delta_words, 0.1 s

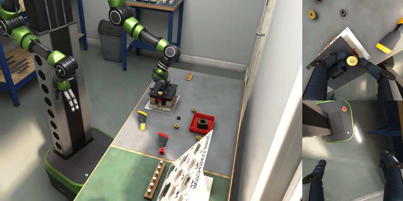R -408 844 1146, 2 100 -4, 77 -4 -64, 126, tips 0 -75 146, 12 74 147, -12 74 147. L 68 869 1289, 5 100 3, -89 5 -44, 31, tips 0 25 146, 12 -23 147, -12 -24 147. Base. Camera 1732, 1 58 81, 100 -2 0

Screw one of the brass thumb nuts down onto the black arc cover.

R right 0i500500500m500500500 L down 1 near 1 ccw 38 close 5t500498500i500501500m500502499 B500500500
